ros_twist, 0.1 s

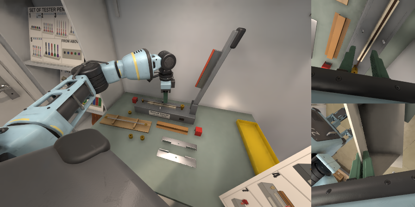R 352 -311 281, -41 28 -87, 72 -49 -50, 3. L 589 291 132, 2 -4 -100, 84 54 0, 33. Base. Head 37 39. Camera 174 51 483, 62 46 -63, 60 -80 0

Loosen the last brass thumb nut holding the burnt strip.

right_twist: {linear: {x: 0.000, y: 0.000, z: 0.000}, angular: {x: 0.00, y: 0.00, z: 0.00}}
right_gripper: {position: 0.000}
left_twist: {linear: {x: 0.097, y: -0.151, z: 0.005}, angular: {x: -0.01, y: -0.04, z: -0.60}}
left_gripper: {position: 0.033}
cmd_vel: {linear: {x: 0.000, y: 0.000}, angular: {z: 0.00}}
head: {pan: 0.00, tilt: 0.00}
